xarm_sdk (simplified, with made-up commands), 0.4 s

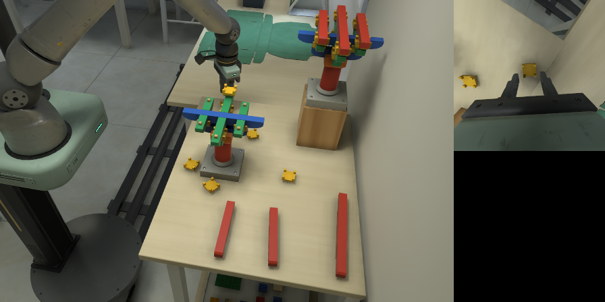R 462 389 808, 0 0 -100, -56 83 0, 44. Base. Camera 658 -592 1524, -14 70 -70, 98 20 1
arm.set_servo_cartesian([462.2, 388.8, 807.8, -179.9, -0.1, -146.3])
arm.set_gripper_position(344)
base.move(0.0, 0.0, 0.0)

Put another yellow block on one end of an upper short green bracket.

arm.set_servo_cartesian([462.1, 388.8, 800.8, -179.9, 0.1, -146.2])
base.move(0.0, 0.1, 0.0)
